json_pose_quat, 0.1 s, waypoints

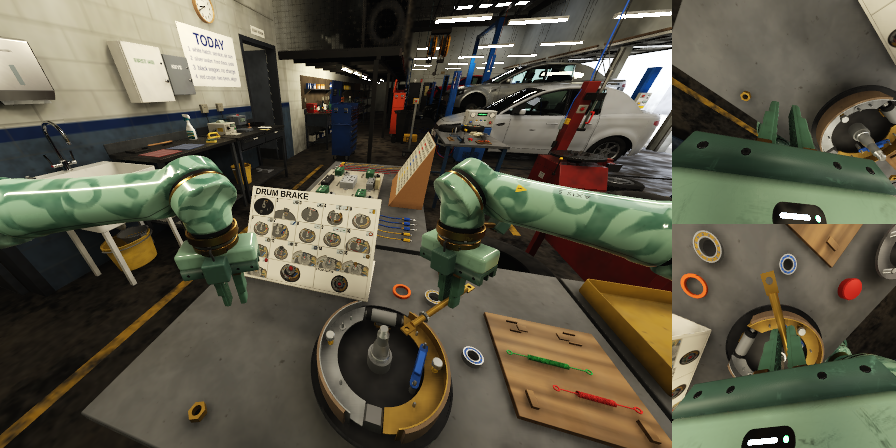R 492 -111 1060, -9 -11 -99, -70 -70 14, 9. L 387 273 1069, 1 0 -100, 47 -89 0, 16. Base. Head 14 31. Camera 156 23 1394, 83 21 -51, 25 -97 0
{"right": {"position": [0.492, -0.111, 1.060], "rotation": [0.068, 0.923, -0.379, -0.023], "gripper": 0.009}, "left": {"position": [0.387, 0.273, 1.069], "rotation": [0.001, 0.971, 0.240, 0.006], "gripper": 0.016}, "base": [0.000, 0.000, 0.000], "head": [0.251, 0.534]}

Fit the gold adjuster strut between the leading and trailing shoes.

{"right": {"position": [0.482, -0.072, 1.050], "rotation": [0.062, 0.841, -0.536, -0.033], "gripper": 0.000}, "left": {"position": [0.388, 0.272, 1.070]}, "base": [0.000, 0.000, 0.001]}
